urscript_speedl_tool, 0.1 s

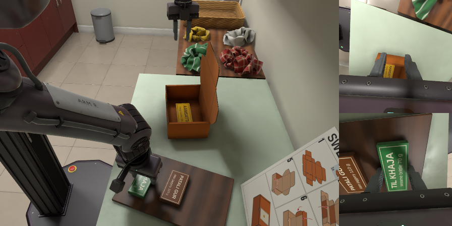R -65 616 392, 7 98 19, -94 0 35, 49. L 53 415 891, 1 100 -4, 99 0 15, 36. Base. Camera 641, 1 68 74, 100 -1 0

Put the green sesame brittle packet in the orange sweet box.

speedl(in_tool([-0.061, 0.001, -0.252, 0.00, 0.00, 0.00]), a=5) # right
rq_move(164) # right
speedl(in_tool([0.000, 0.000, 0.000, 0.00, 0.00, 0.00]), a=5) # left
rq_move(171) # left
set_base([0.000, 0.000, 0.00])
